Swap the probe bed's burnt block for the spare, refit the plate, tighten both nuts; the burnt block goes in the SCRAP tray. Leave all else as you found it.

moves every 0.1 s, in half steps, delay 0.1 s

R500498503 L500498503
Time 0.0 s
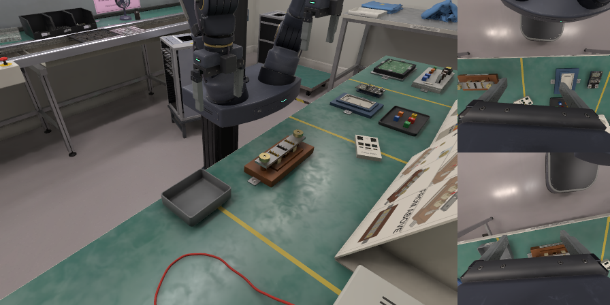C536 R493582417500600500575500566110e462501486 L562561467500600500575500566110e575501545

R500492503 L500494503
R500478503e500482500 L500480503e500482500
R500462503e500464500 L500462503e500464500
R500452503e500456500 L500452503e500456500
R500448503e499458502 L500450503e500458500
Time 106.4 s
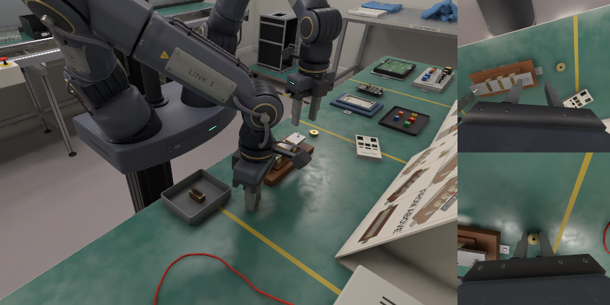C536 R512615363500600500456500410023e447512358 L547595418500600500582500557046e518490474

R499496502 L513500518500396500500
R499478502 L513498518500396500500e477496484
R500454503 L513498516500398500500
R501428506500496500500 L513498516500398500500
R503414515500490500500 L513500518500396500500
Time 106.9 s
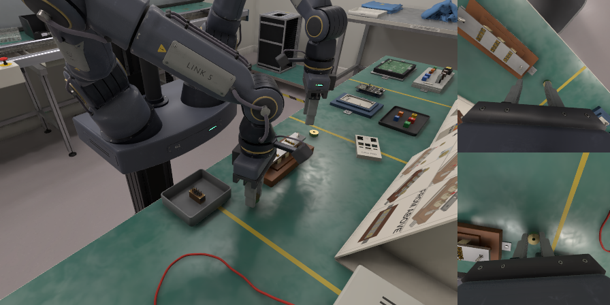C536 R512611363500600500456500410023e445510359 L551595422500600500501500600046e513488471

R514434547500470500500 L513500518500400500500
R524460578500446500500 L513498516500398500500
R527486594500434500500 L513498516500398500500
R526500592500436500500 L513500518500398500500
R519512572500452500500 L513500518501396498500
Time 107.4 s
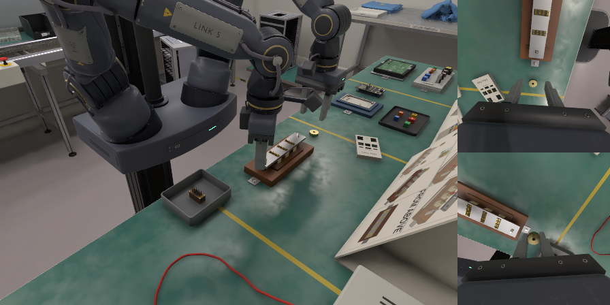C536 R516597377500600500489500401023e446506363 L555595426500600500419500559046e508488466

R512518543500472500500 L513498516501396498500
R503512518500488500500 L512498514500398500500
R501504506 L513504516500402500500
L512528514500418500500
L507552511500436500500
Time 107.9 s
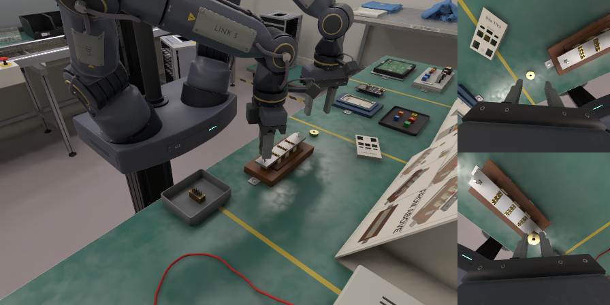C536 R519600388500600499514499401023e452509364 L559596430500600500403500477046e503490458

L504556508501464498500
L500542503
L499522502498500499500
hold
hold
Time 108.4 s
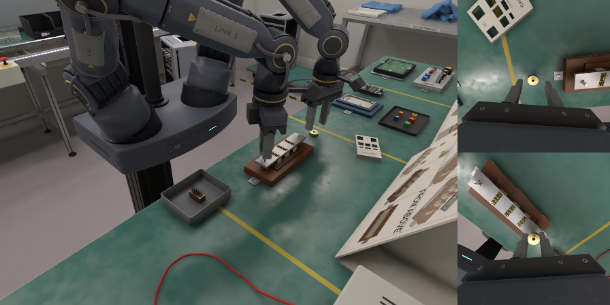C536 R520600387500600499514499401023e452509364 L560607431500600500419500441046e506495450

hold
hold
R497502500503500500500
R497506500
R497508500
R499508502
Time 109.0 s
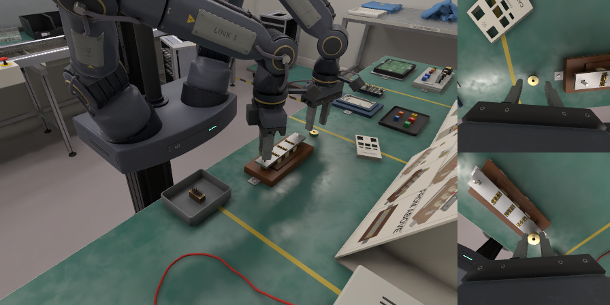C536 R519600387500600501514501401023e452509364 L560607431500600500419500442046e506495450

R499508502
R499506502
R499506502
R499508502
hold
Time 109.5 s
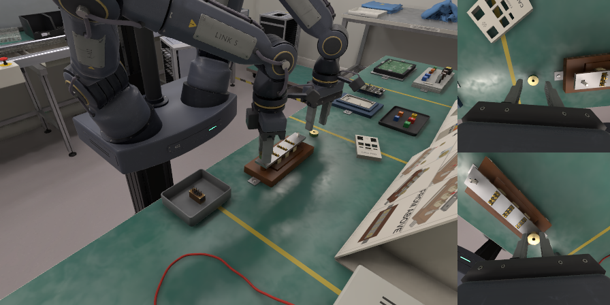C536 R519603387500600501514501401023e453510363 L560607431500600500419500442046e506495450

R499498502
hold
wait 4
R499498502500532500504
R499498502500566500500
R499498502500592500500
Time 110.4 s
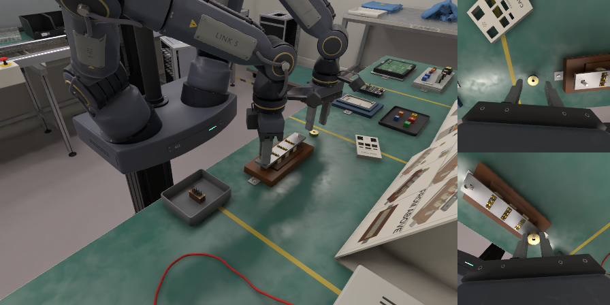C536 R519603387500600501498501400023e453509364 L560607431500600500419500442046e506495450

R499498502500604500500
R497498500500612500500
R497498500502610501500
R497498500502612501500
R497498500500612500500
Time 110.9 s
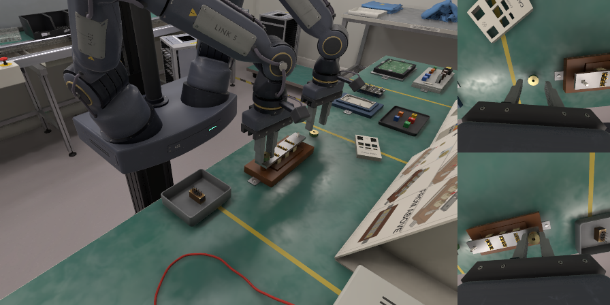C536 R519603387500600501416500446023e454504371 L560607432500600500419500442046e506495450

R497498500500610500500
R497500500502610501500
R497500500502612501500
R496500502500612500500
R496500502500612500500
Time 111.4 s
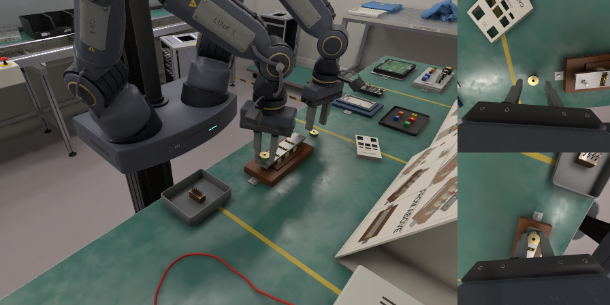C536 R519603387501600500411500545023e455500379 L560607432500600500419500442046e506495450

R496500502502610501500
R496500502502612501500
R496500502502612501500
R496500502502612501500
R496500502502612501500
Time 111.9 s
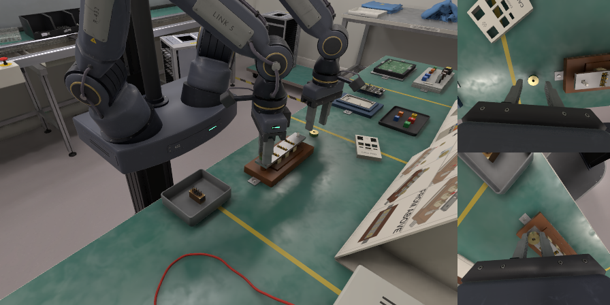C536 R520603387501600500493500600023e457496388 L560607431500600500419500442046e506495450

R496500502502610501500
R496500502502612501500
R496500502502610501500
R496500502503610500500
R497500503503612500500
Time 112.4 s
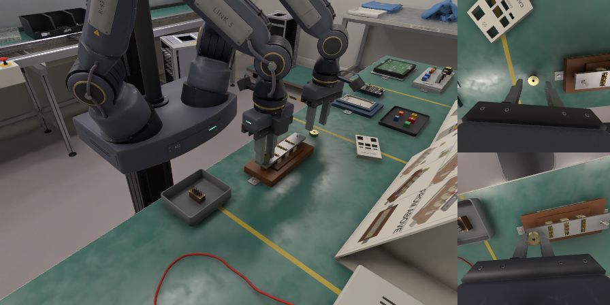C536 R519603387500600500582500557023e460494398 L560607431500600500419500442046e506495450

R497500503502612501500
R497500503502610501500
R497500503502612501500
R497500503500612500500
R497500503500612500500
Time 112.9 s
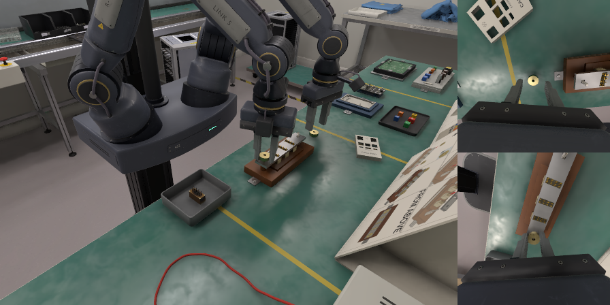C536 R519603387500600500591500458023e463494408 L560607431500600500419500442046e506495450

R497500503502612501500
R497500503502612501500
R497500503502612501500e523516554
R496500502502610501500
R496500502502598501500
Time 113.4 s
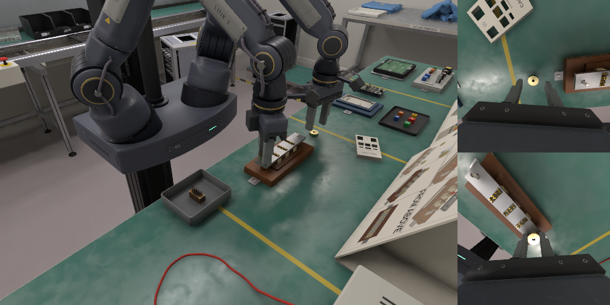C536 R519603387500600500511500401023e467496421 L560607431500600500419500442046e506495450

R496502502500582500512
R497502503500548500500
R497500503502516501500
hold
hold
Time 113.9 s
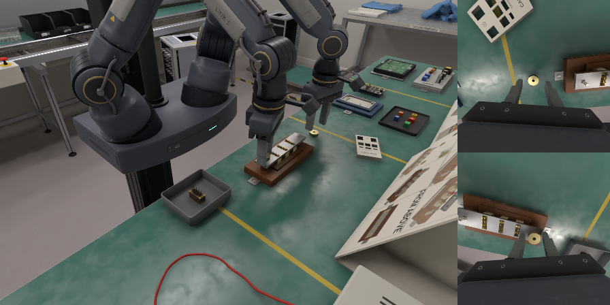C536 R519603388500600500462500407035e470499429 L560607432500600500419500442046e506495450

hold
R497500500500494500500
R497500500500468500500
R498500499500436500500
R498498499498410499500
R497498500498394499500
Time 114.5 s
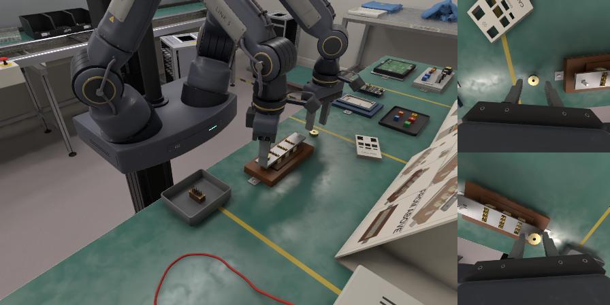C536 R519604388500600501478500403035e469498426 L560607432500600500419500442046e506495450

R497498500500390500500
R499498502500390500500
R500498500501390498500
R497498500500390500500
R497498500500388500500
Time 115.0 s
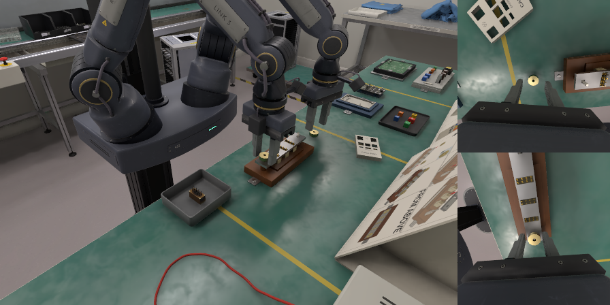C536 R519604388500600500576500435035e465495413 L560607432500600500419500442046e506495450

R499498502500388500500
R499498502500390500500
R499498502500390500500
R497498500501386498500
R498498499501388498500
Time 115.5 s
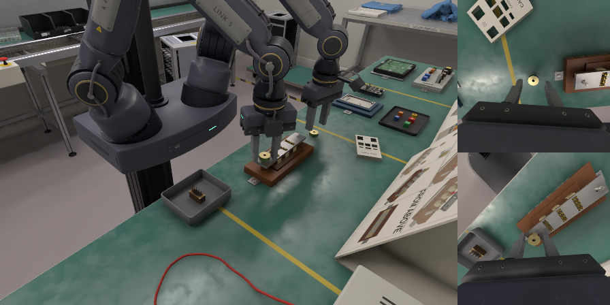C536 R519603388500600500595500532035e461494402 L560607431500600500419500442046e506495450

R497500500500388500500
R499500502498388499500
R499498502498390499500
R499498502500390500500
R499500502500390500500
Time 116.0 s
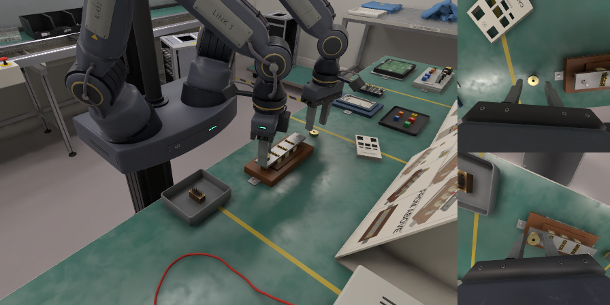C536 R519603387500600500519500598035e458495391 L560607431500600500419500442046e506495450

R499500502500390500500
R497498500500390500500
R497498500498388499500
R499500502498390499500
R499500502500388500500
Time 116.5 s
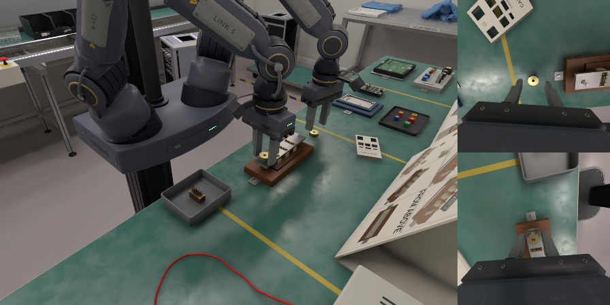C536 R519603387500600500426500567035e456498382 L560607431500600500419500442046e506495450

R499500502500388500500
R499498502498390499500
R499498502498390499500
R497498500500390500500
R497500500500388500500
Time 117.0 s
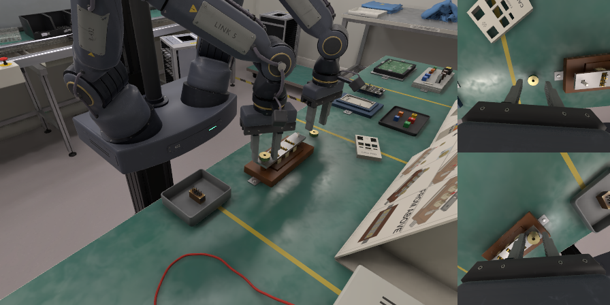C536 R519603388500600500404500471035e454503373 L560607431500600500419500442046e506495450

R500500500500386500500
R499498502500388500500
R499498502500390500482
R499500502500402500500
R499500502500418500500
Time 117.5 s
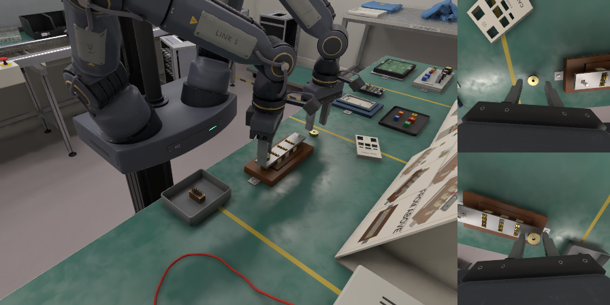C536 R519603387500600500476500403035e453508366 L560607431500600500419500442046e506495450

R499498502501454498500
R499498502501484498500
hold
hold
hold
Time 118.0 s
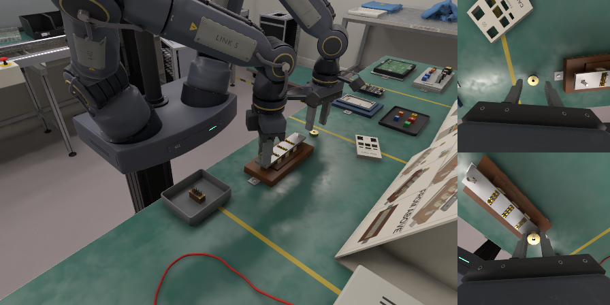C536 R519603387500600501514501401025e453511363 L560607431500600500419500442046e506495450

hold
R499498502500532500500
R499498502500568500500
R499498502500592500500
R499498502500604500500
R499498502500610500500
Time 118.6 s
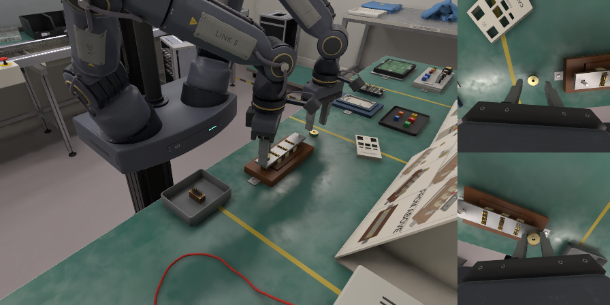C536 R519603387500600500472500404025e453508366 L560607431500600500419500442046e506495450

R499498502500610500500
R499498502500612500500
R497498500500612500500
R497498500500612500500
R497498500500610500500
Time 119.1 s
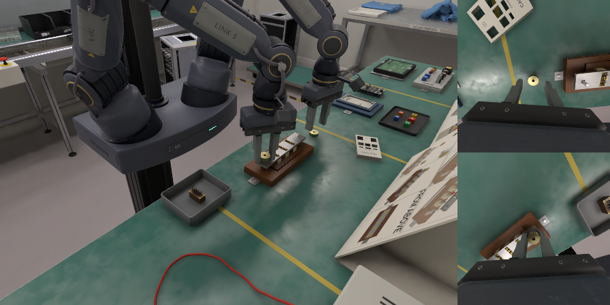C536 R519604388500600500403500475025e455502374 L560607431500600500419500442046e506495450

R497498500500610500500
R497498500500610500500
R497498500500612500500
R497498500500614500500
R496498502500610500500
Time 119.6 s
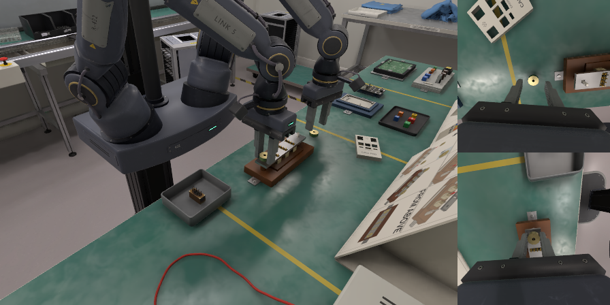C536 R520604387500600500436500577025e456498382 L560607431500600500419500442046e506495450

R496500502500612500500
R496500502502610501500
R496500502502612501500
R496500502500614500500
R496500502500614500500
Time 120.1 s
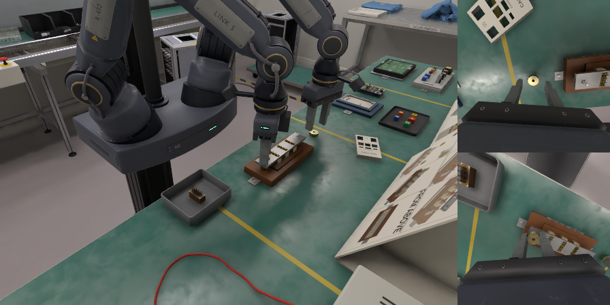C536 R520604387500600500534500594025e458496391 L560607431500600500419500442046e506495450

R496500502503610500500
R495500503503612500500
R495500503500610500500e515496545
R496500505500610500500
R496500505502612501500
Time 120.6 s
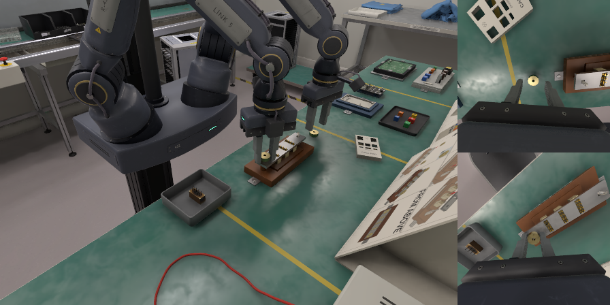C536 R519604387500600500598500519025e461494401 L560607431500600500419500442046e506495450

R496500505502614501500
R497500503500612500500
R497500503500610500500
R497500503500614500500
R497500503500612500500
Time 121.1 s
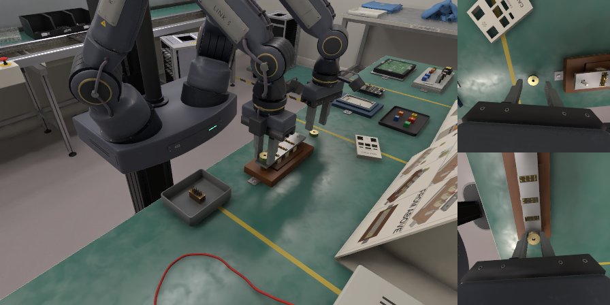C536 R519604387500600500574500432025e465494413 L560607431500600500419500442046e506495450

R497500503502610501500
R497500503502608501500
R497500503500600500500
R497500503500580500510
R497500503500546500500
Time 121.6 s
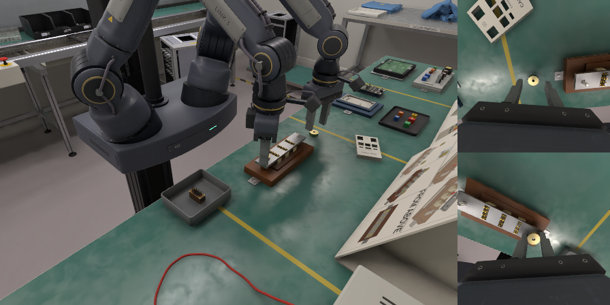C536 R519604387500600500475500403025e469498425 L560607431500600500419500442046e506495450

hold
R499500502500502500500
hold
hold
R497500500500494500500
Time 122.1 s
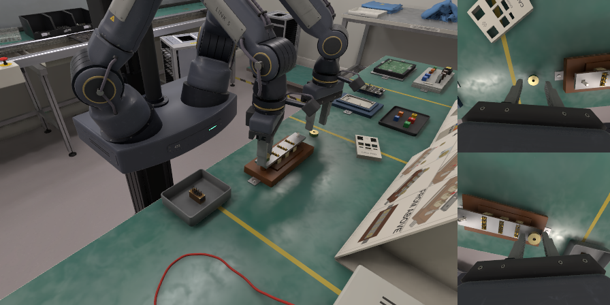C536 R519604388500600500462500407035e470499428 L560607432500600500419500442046e506495450

R497498500500466500500
R497498500500436500500
R497498500500412500500
R497498500500396500500
R498498499500388500500
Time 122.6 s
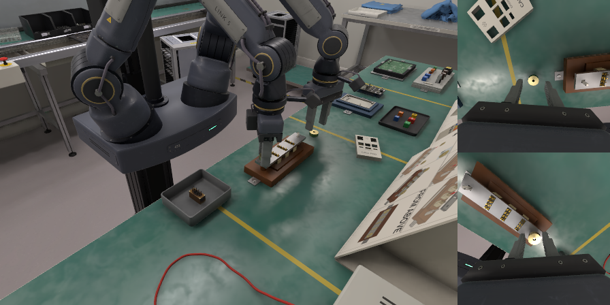C536 R519604388500600500514500401035e468497423 L560607432500600500419500442046e506495450

R500498500500388500500
R499498502500390500500
R497498500500390500500
R497500500501390498500
R497500500501388498500
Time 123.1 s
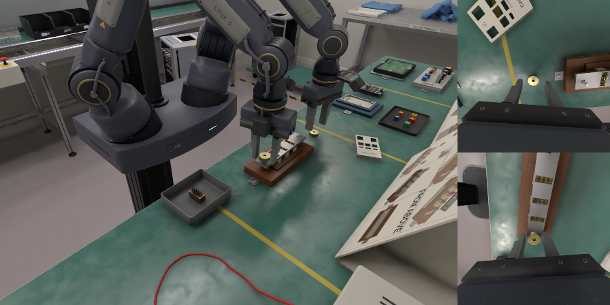C536 R519604387500600500592500461035e464494410 L560607432500600500419500442046e506495450

R499498502498388499500
R499498502498390499500
R499498502500388500500
R497498500500388500500
R499498502500388500500
